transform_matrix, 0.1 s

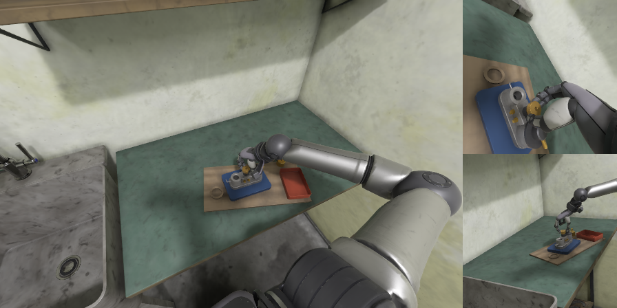R 449 -296 105, -2 -1 -100, 98 21 -2, 21, tips 12 24 104, 21 57 106, 5 57 105, -8 35 48. Base. Head -30 48. Camera 119 -43 646, 58 -33 -74, -50 -87 0
matrix: -0.210 0.977 -0.017 0.449 0.978 0.210 -0.005 -0.296 -0.002 -0.017 -1.000 0.105; gripper: 0.021; thumb: 0.012 0.024 0.104; index: 0.021 0.057 0.106; middle: 0.005 0.057 0.105; ring: -0.008 0.035 0.048
base: 0.000 0.000 0.000
head: -0.524 0.839

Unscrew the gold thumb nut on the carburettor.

matrix: -0.677 0.736 -0.002 0.448 0.736 0.677 -0.006 -0.297 -0.003 -0.005 -1.000 0.105; gripper: 0.006; thumb: 0.012 0.037 0.100; index: 0.019 0.047 0.102; middle: 0.005 0.049 0.103
head: -0.521 0.839
